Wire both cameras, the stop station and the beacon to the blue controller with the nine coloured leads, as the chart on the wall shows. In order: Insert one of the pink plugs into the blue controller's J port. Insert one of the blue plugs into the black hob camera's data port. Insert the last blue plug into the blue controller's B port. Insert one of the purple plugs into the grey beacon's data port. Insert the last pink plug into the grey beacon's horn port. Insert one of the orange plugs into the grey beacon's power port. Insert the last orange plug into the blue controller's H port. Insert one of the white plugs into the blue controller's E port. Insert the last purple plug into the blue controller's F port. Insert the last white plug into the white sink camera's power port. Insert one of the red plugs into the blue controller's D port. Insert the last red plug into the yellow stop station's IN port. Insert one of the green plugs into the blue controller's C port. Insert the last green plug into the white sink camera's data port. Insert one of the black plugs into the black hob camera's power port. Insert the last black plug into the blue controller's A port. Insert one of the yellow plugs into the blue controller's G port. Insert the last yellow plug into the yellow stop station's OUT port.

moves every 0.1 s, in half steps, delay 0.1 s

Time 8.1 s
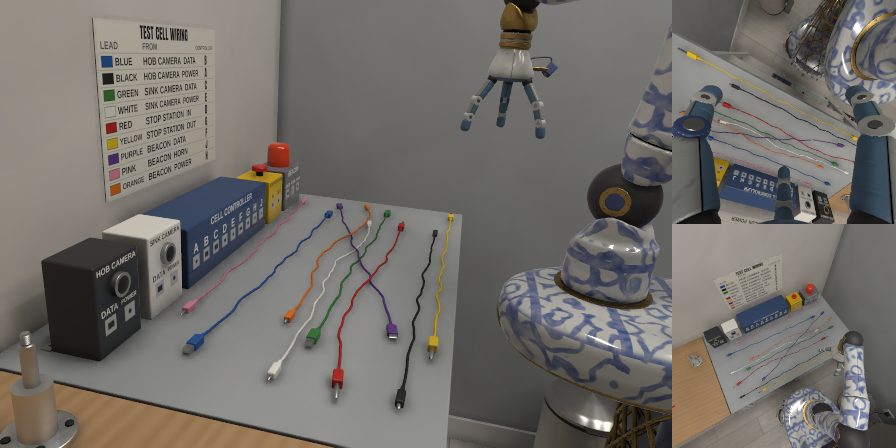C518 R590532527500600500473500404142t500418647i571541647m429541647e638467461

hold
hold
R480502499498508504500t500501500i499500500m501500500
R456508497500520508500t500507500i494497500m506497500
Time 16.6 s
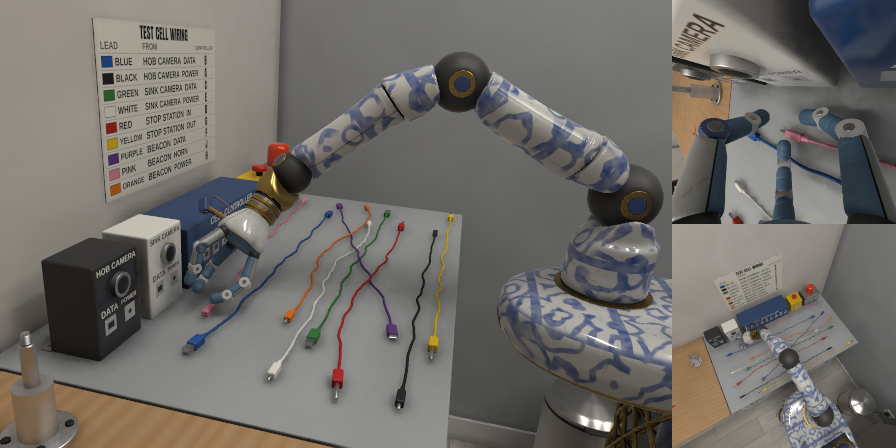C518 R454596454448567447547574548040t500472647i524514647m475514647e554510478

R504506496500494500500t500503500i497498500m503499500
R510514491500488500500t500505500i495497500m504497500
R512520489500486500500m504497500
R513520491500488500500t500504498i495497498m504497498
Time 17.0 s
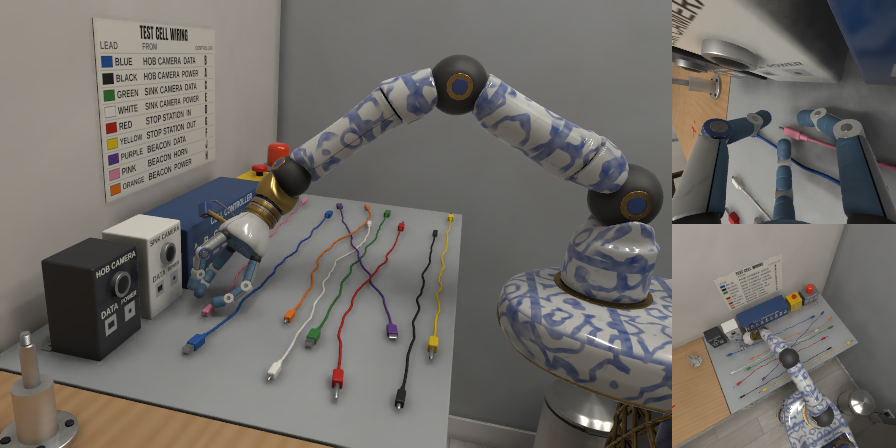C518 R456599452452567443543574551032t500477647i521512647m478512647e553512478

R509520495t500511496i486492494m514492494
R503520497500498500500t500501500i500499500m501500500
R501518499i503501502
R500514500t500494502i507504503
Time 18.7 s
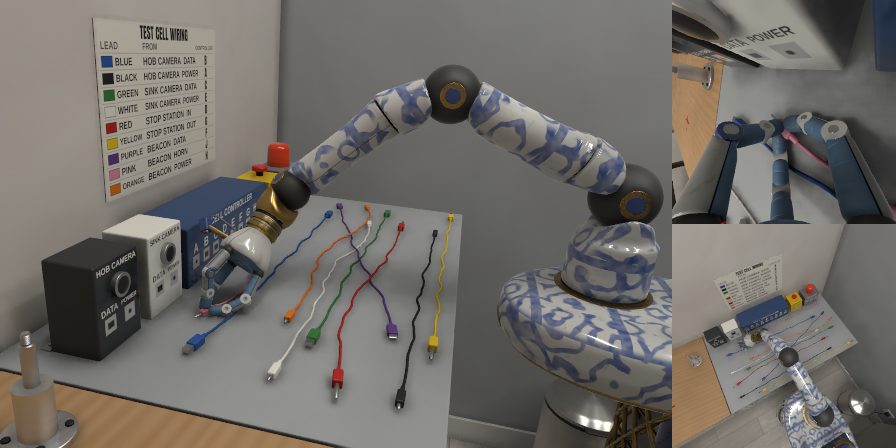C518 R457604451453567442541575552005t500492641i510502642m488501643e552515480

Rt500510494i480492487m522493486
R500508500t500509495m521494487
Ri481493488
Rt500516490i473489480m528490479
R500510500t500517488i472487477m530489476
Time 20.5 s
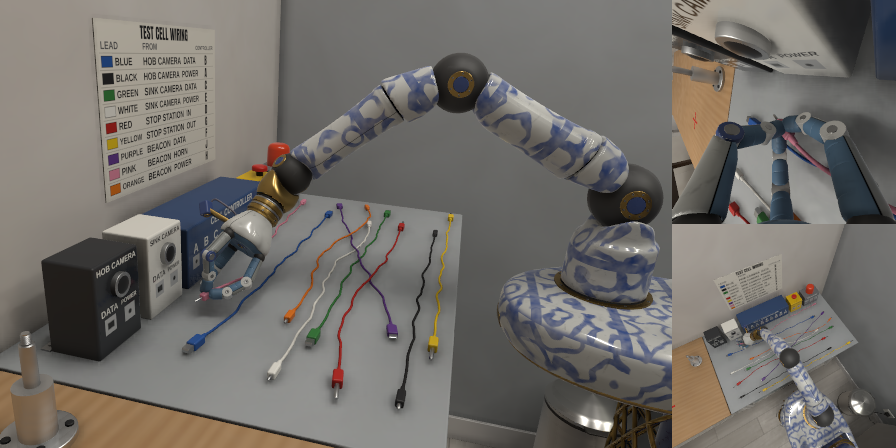C518 R457594451453567442542574552003t500494640i509501642m488500643e555508478

hold
R500498500
hold
hold
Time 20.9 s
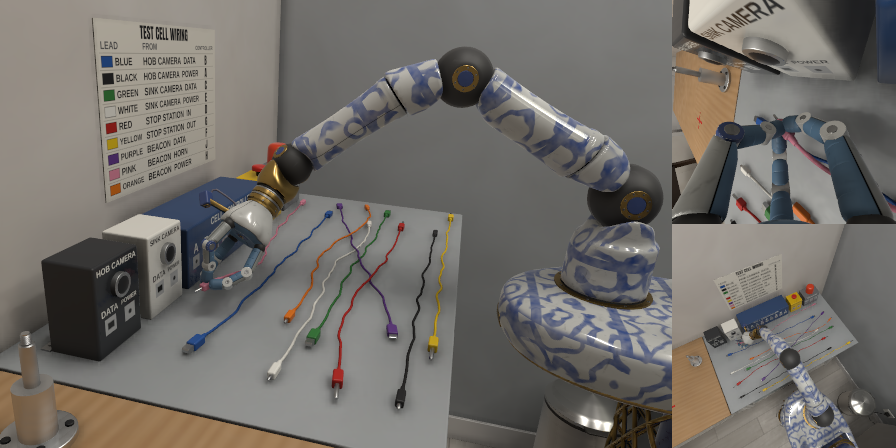C518 R457592451453567442542574552003t500494640i509501642m488500643e555508478

R508486517500508500500e511480498
R514472536499518501500m532490475e527460503
R528470558498526504500
R542480576497532503500
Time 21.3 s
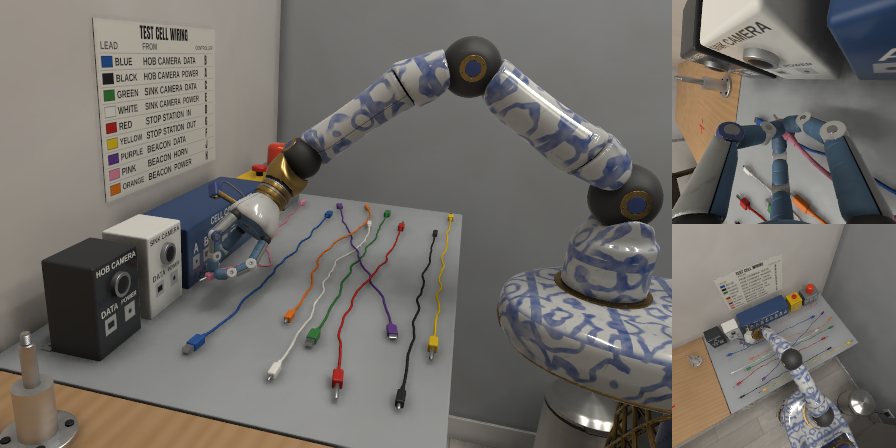C518 R460588459446566447546576546003t500494640i509501642m488500643e560501480

R551488589499534501500
R554494595500532503500
R554498595500532503500
R554500595499532501500
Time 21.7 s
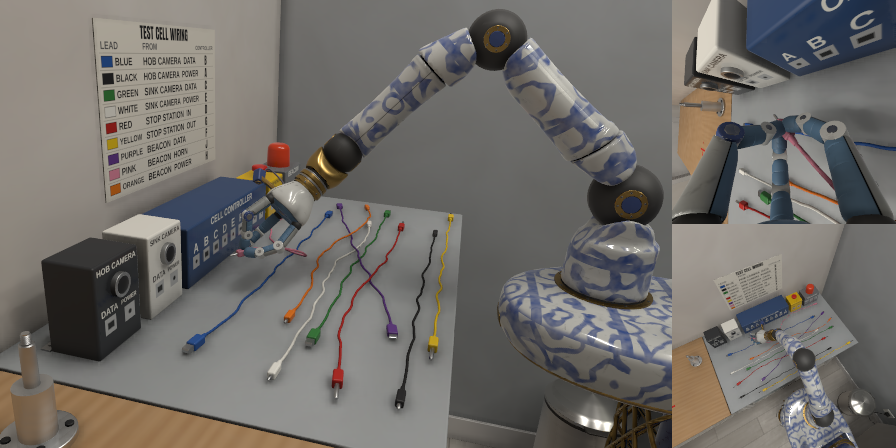C518 R470586476434564460554577534003t500494640i509501642m488501643e568493485

R551502597500532503500
R545502600500532503500
R536502602500534503500e519488512
R532504603500534503500t500514491i471488476e512494510
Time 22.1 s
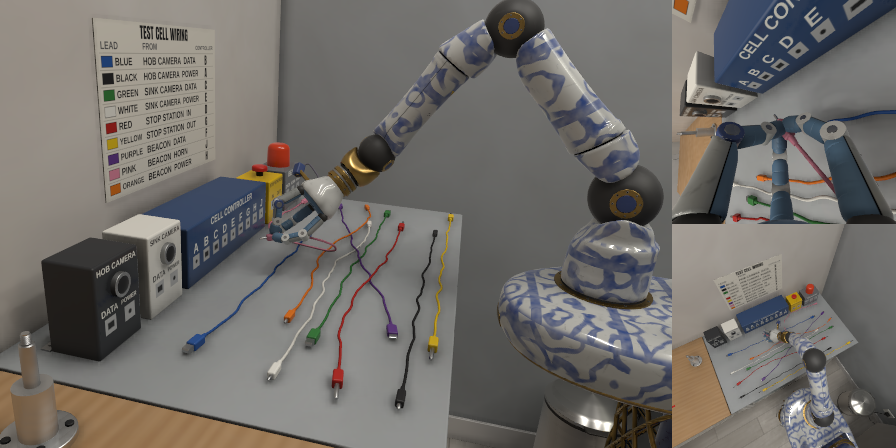C518 R480586498425562477558579520003t500494640i509501642m488501643e577487491

R525504605501534504500
R522504607501534504500
R516504607501534504500
R512506608501534504500
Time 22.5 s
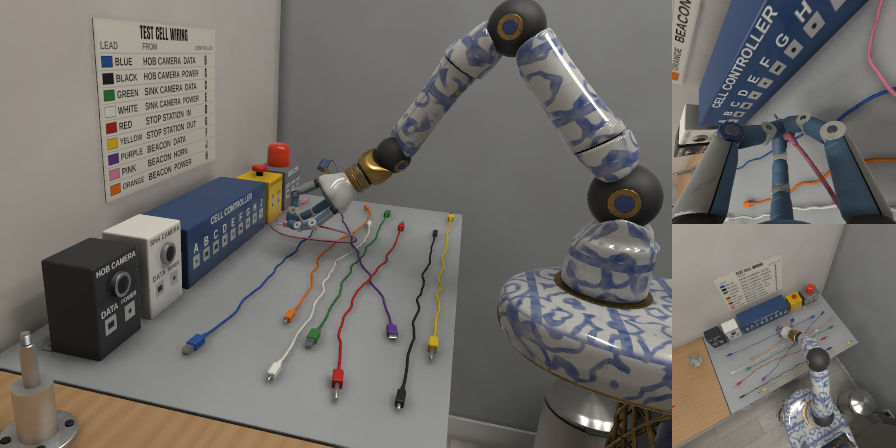C518 R486587525419559500559581503003t500494640i509501642m488501643e579487495

R506508605503534503500
R501512596501532501500
R489516577501526501500
R480524559503522503500
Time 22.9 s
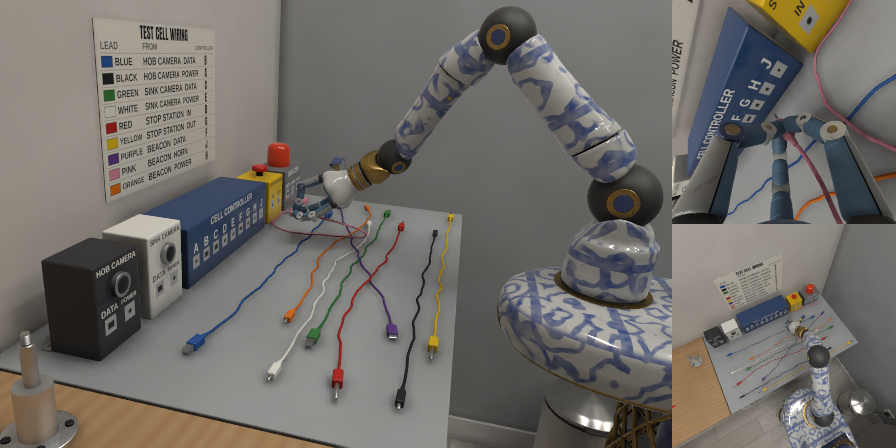C518 R487589544420558516557582491003t500494640i509501642m487501643e577490498

R474526537503518503500t500513491m533490474
R473524524501512501500
R483514511
hold
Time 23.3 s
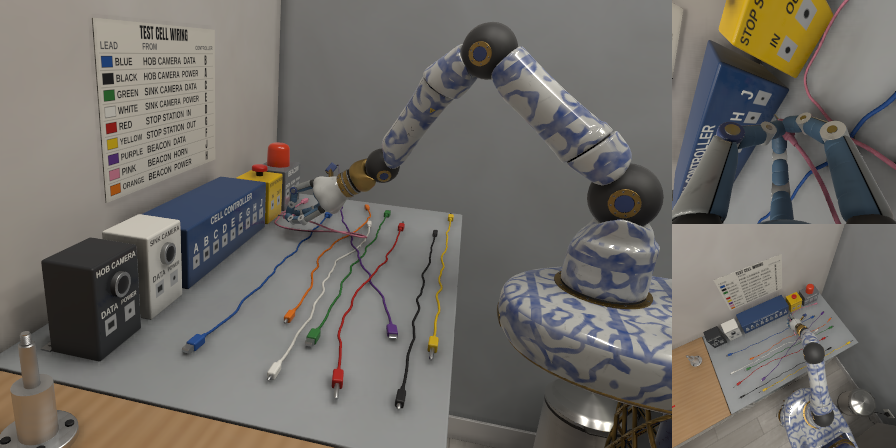C518 R482594552421556525555582486003t500494640i509501642m488501643e570497500

R499498499501502501500
hold
hold
hold
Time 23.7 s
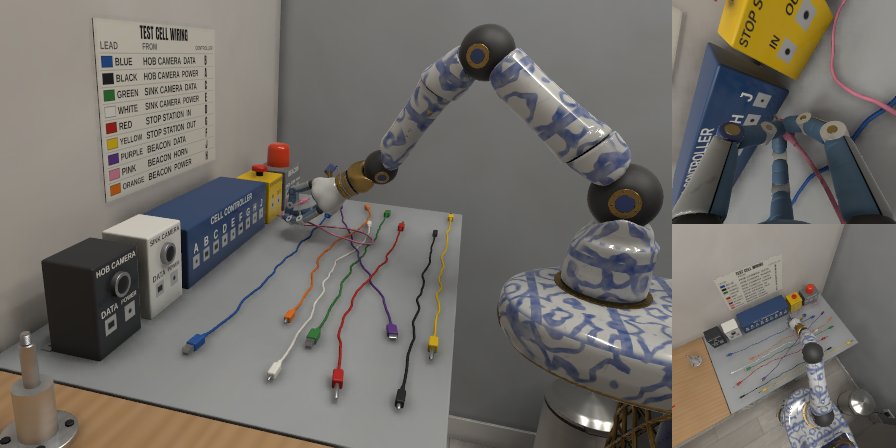C518 R482594552421556526554583486003t500494640i509501642m488501643e569497499

hold
R487500501
R474502504500498503500
R467502506
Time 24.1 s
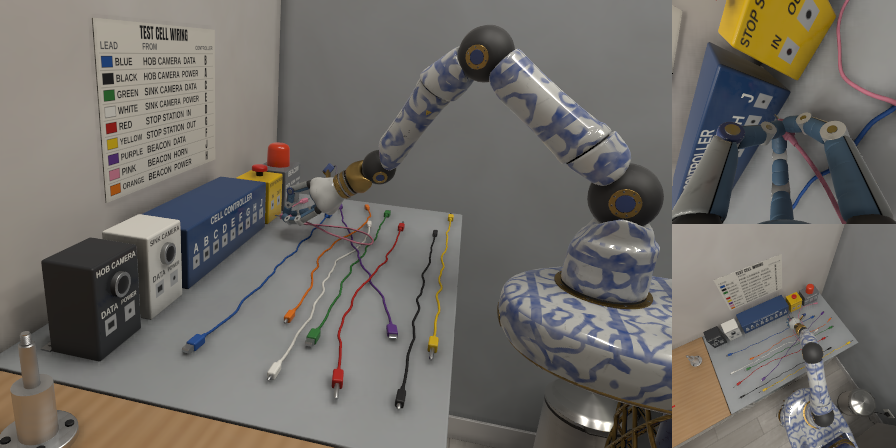C518 R479594553421555526554583486003t500494640i509501642m488501643e568499499

R469502507500498503500t500513492i471488475m534491474
R473500506
R480500505
R487498504m534491473
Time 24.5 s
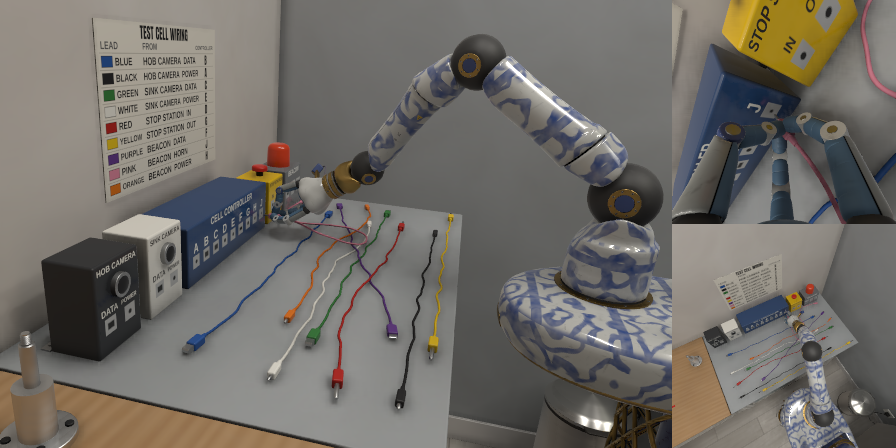C518 R473595554420555525553584487002t500494640i509502642m488501643e567502501

R489498502
R489500502i470488475
R487502504
hold
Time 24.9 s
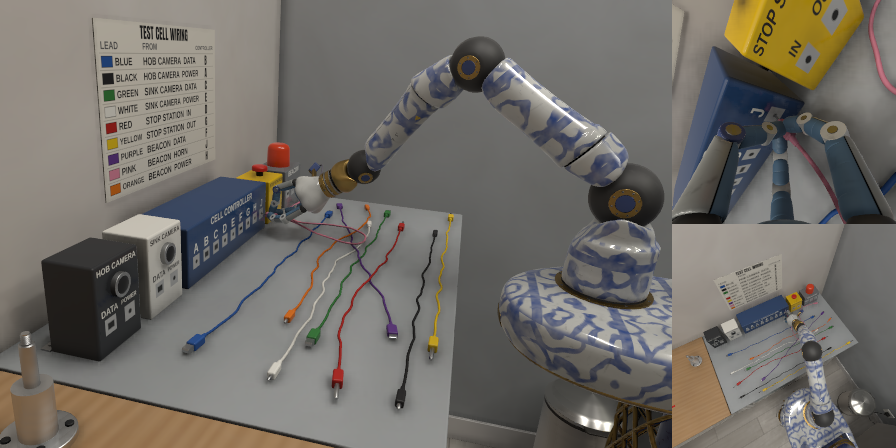C518 R471594555420554525553584487002t500495640i509502642m488501643e566503502

hold
hold
R493502501
R490500501
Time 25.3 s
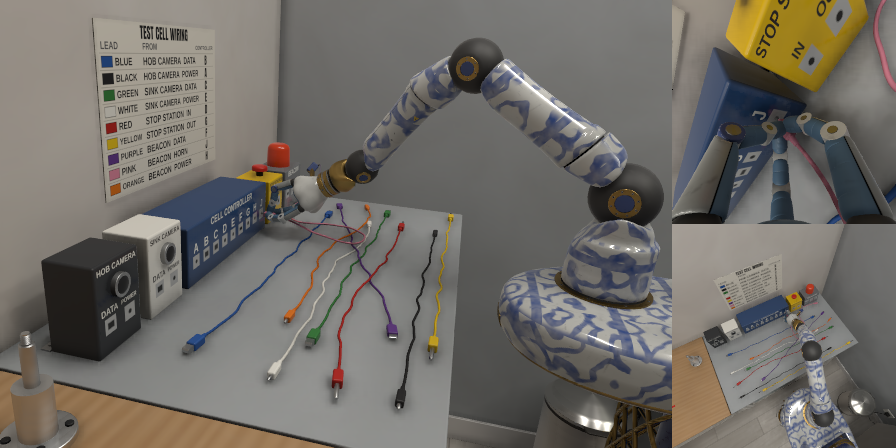C518 R470594555420554525553584487002t500495640i509502642m488501643e566504502

R489500502t499511492
R486502502
R486500502
R484500504t499511493i470487474
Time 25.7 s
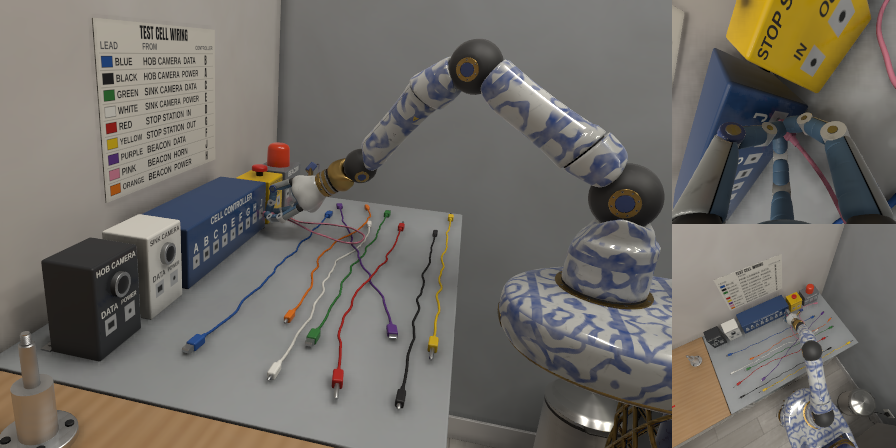C518 R470594555420555525553584487002t500495640i509502642m488502643e566504502

R484502504m534490472
R484506504t499510494
R486506502
R486504502
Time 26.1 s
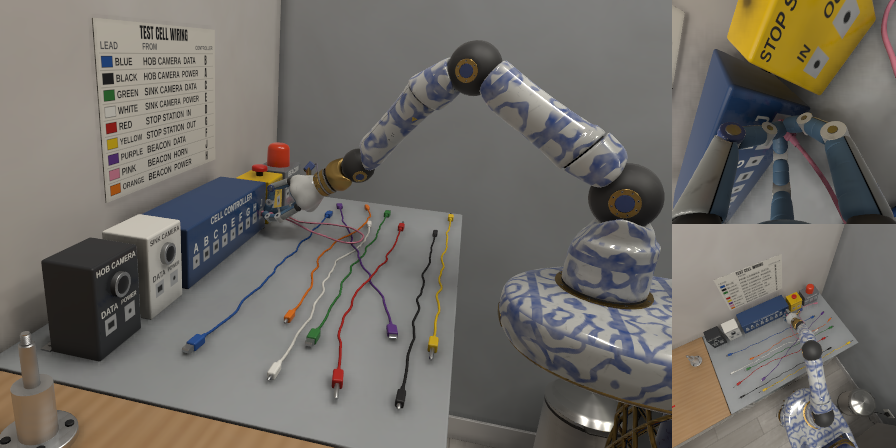C518 R469594555420554525553584487002t500495640i509502642m488502643e565505503

Rt500513491i472487477m531487475
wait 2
R493502501t500507496i484493490m517493490
R500500500t500500501i499500500m501500500
R501500499t500499500i501500500m500501500
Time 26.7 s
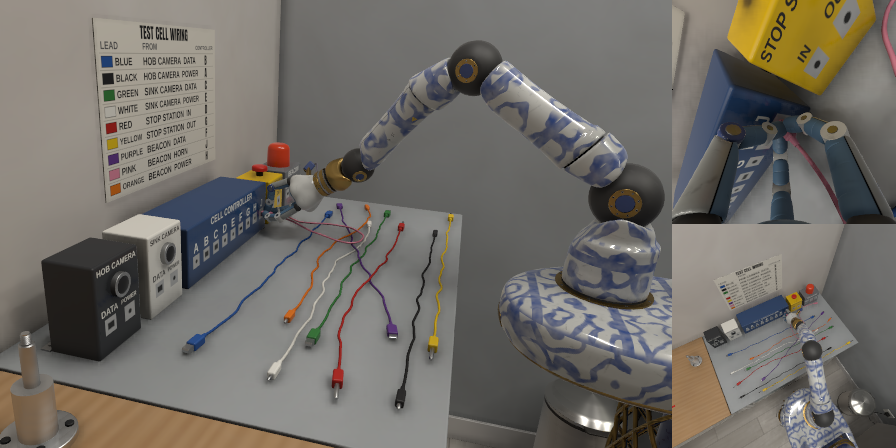C518 R469594555420554525553584487003t500495640i509502642m487502643e566504503

hold
R500502497496496493500i499500499m501500499
R503502494492494488500
R504502496494494487500
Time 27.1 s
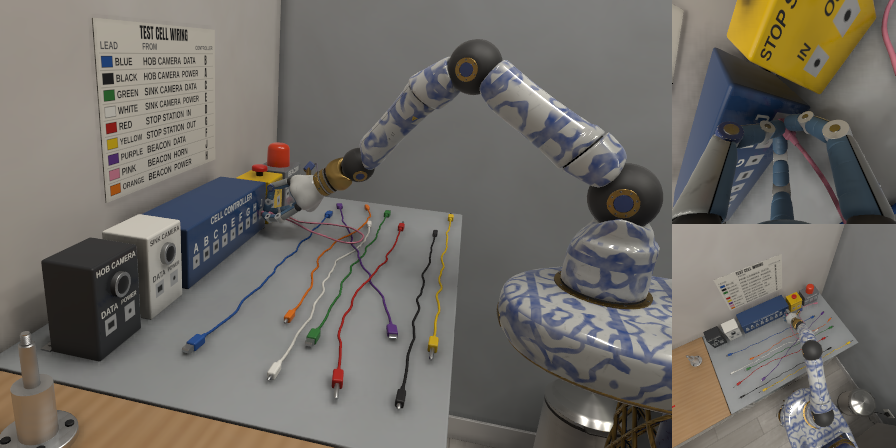C518 R469594555421557523556582486007t500493640i512502643m486502644e568503506

R504500496495496488500t500502499i497500499
R504498499i496501499m501500500
Rt500503498i495501499
R501500499
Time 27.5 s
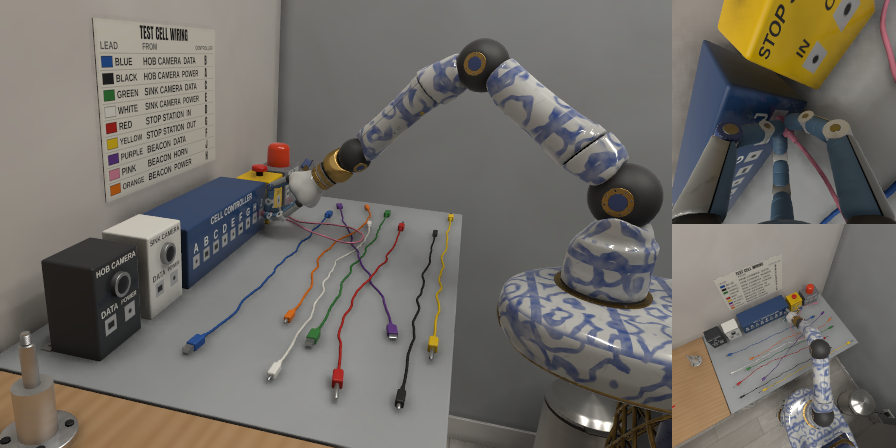C518 R470594554424563519561578485007t500493640i512502643m486502644e571503510

Rt500490506i501506503m499506503
Rt500492505i498504500m503504500
Rt500496503i494501498m507500498
Rt500496502i503504501m498503501
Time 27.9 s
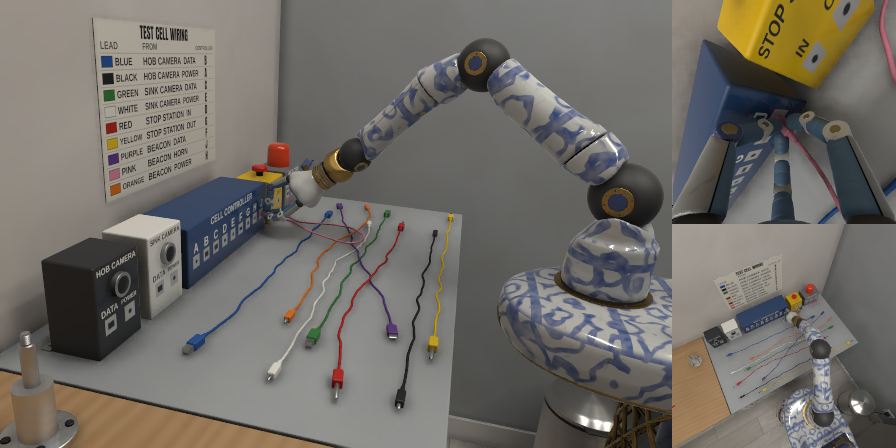C518 R470594554425563519561578485012t500487644i513505645m486506645e571503510

Rt500499502i503504502
Rt500501502
hold
hold
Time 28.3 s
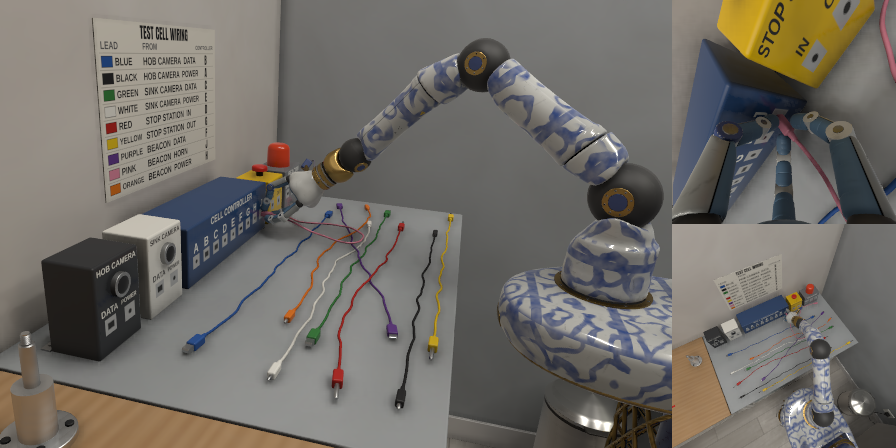C518 R470594554425563519561578485017t500486647i515509646m485508646e571503510

Rt500505498i493496497m507496497
hold
Ri493496497m507496497
Rt500505498i493496497m506497498
Rt500505497m506497497
Rt500506497i492495496m507496497
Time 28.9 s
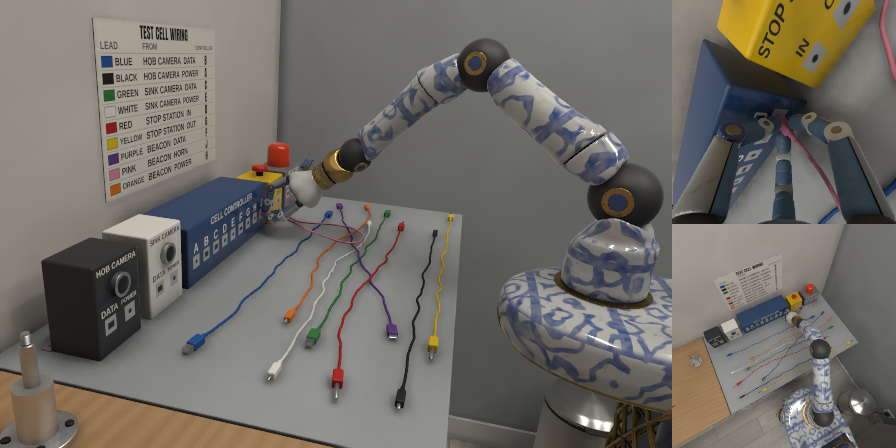C518 R470594554424563519561578485010t500489645i512507646m488506645e571503510

Rt500507496i491495495m508496496
Ri489494494m510495495
Rt500508496
Ri488493493m511494494
Rt500509495i487493492m512494493
Ri485492491m513493492
Rt500510495m514493492
Rt500511494i484492490m515493491
R497500500i483491490m516492490
R493498501t500512494i482491489m517492490
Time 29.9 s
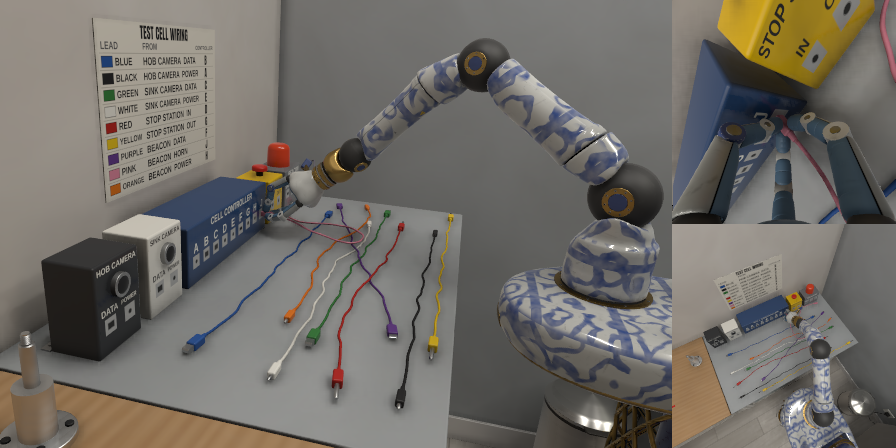C518 R470594554424563519561578485008t500490645i512506645m489505645e571503510

R491498502t500512494i481490488m518491489
R489500502t500512493i480489487m519490487
R486500502t500512493i479487486m520489486
R483500502500498500500i478487485m521488486
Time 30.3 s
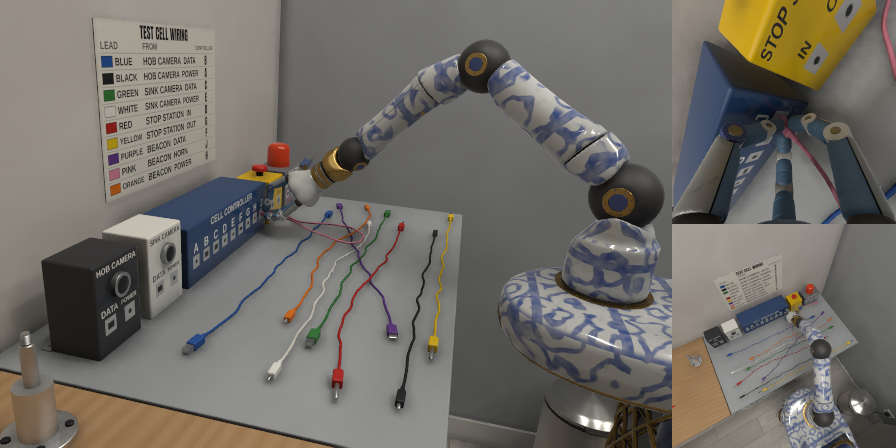C518 R469594555425563519561578485007t500493644i511508645m489507644e572504511

R483502502t500512493i477486484m522487485
Ri476487482m523487483
R489506502i475486481m524486482
R489508502t500510494i474486481m525486481
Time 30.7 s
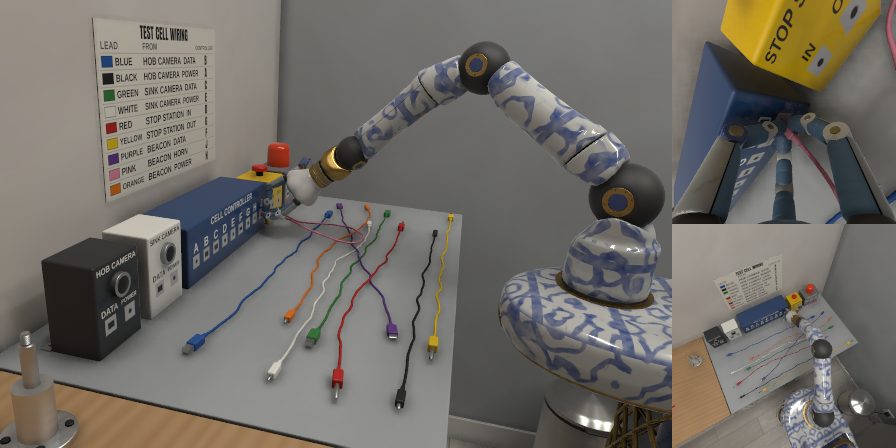C518 R468593555425563519561578485005t500495642i511506645m490506644e572505512

Rt500511494i473486480m526486481
R487510501t500515490i474485480m525485481
Ri473485479m526485480
Rt500516489i472484478m527484479
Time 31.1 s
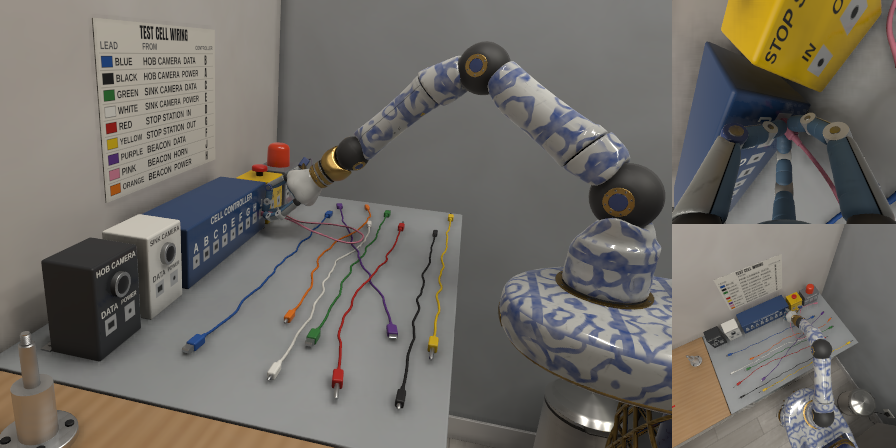C518 R468593555424563519561578485004t500495642i511506644m490506644e572505512

hold
Rt500517489i471483477m528483478
Rt500517488i470483475m529483476
hold
Rt500519487i469482474m530483475
R496506501t500519486i468482472m531482473
R503502500t500515490i474485481m525486481
R503500500t500505497i490495495m509495495
R501500499t500499500i500501500m500501500
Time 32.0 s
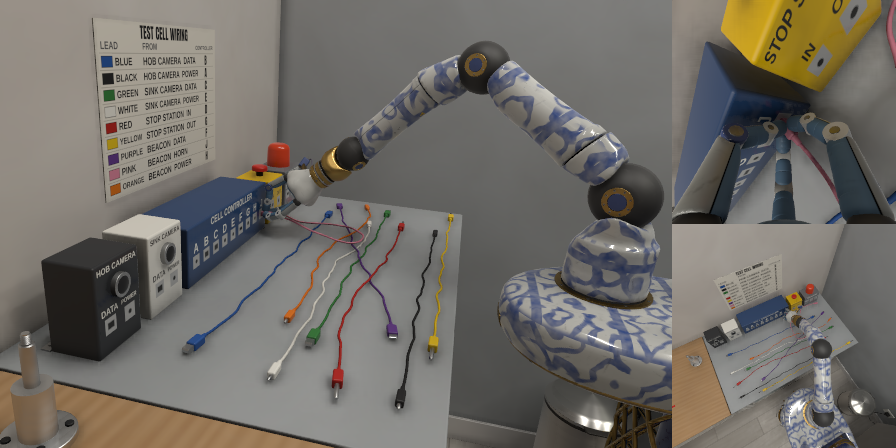C518 R469593555424563519561578485004t500495642i511506644m489505644e572504512

Ri501501500m499501500
Rt500499500
hold
Ri499500499
R504496499t500500499
R509490498t500499499i500501499m500502499
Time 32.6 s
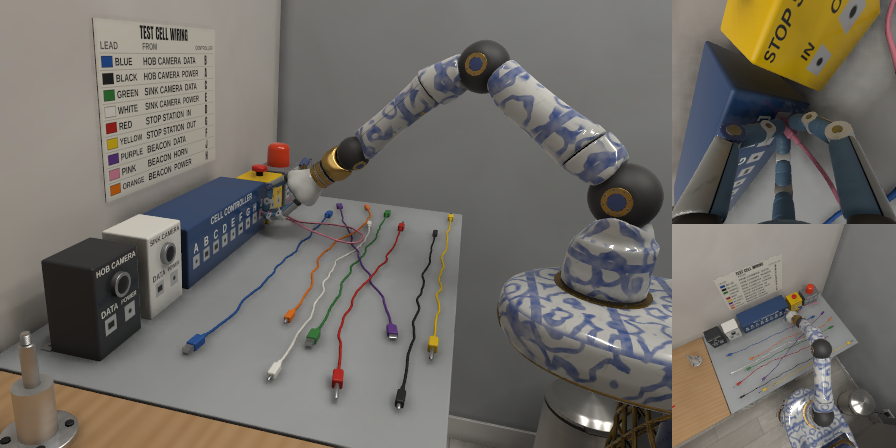C518 R469593555425563519561578485009t500493642i514507645m487506645e572504512

R519482497t500491501i504504500m495504500
R527478494t500488503i506505501m493506501
R530474491t500489504m493505502
R530478491t500493503i503501501m497502502
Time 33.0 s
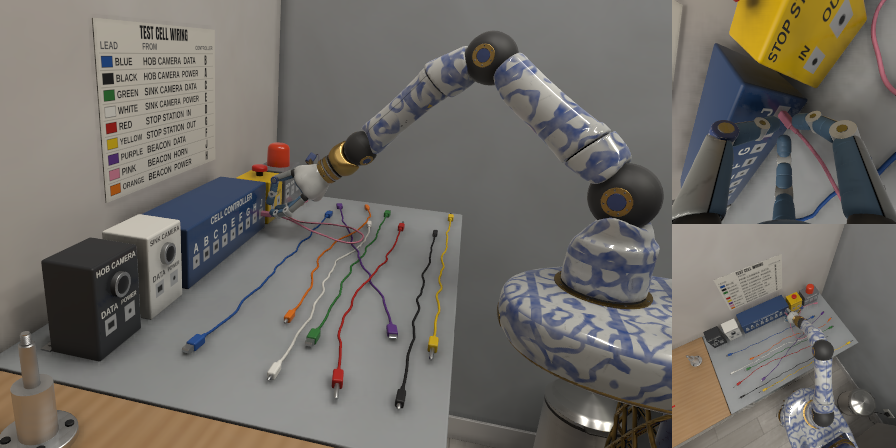C518 R474589553424563519561578485024t500482644i518511645m482511645e576498510

R520488495t500496502i501500501
hold
hold
hold
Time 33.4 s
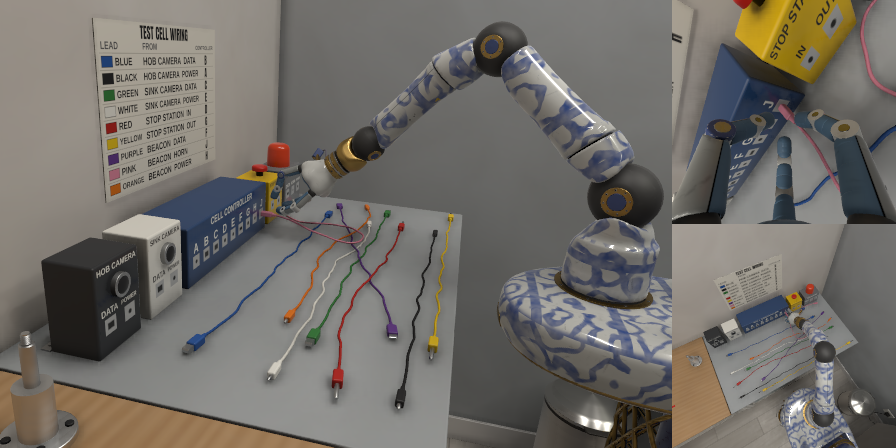C518 R477587553424563519561578485028t500479646i519511646m481512646e577496509

R502490482500488500500t500496500i503501500m497501500
R503482459500476500500t500493500i505503500m495502500
R499482431499466499500
R492490405499460499500
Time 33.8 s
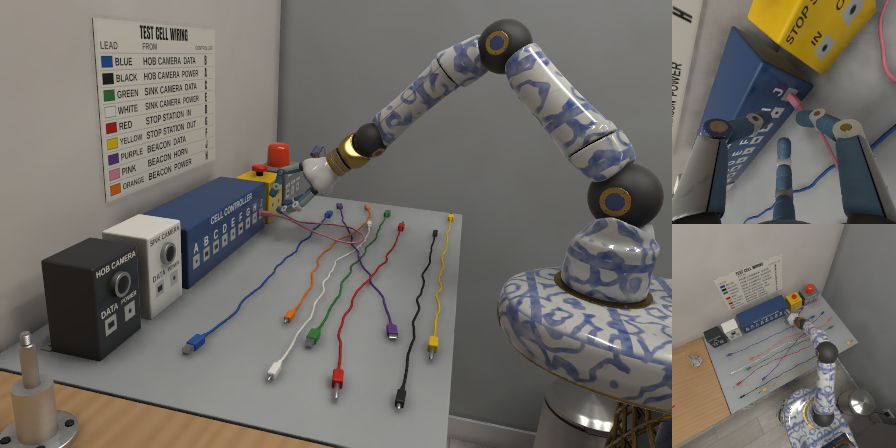C518 R477584544423563507563578495037t500473646i523513646m477513646e580494509

R487498388499458499500
R484502379499458499500
R483504377499458499500
R482506376500458500500
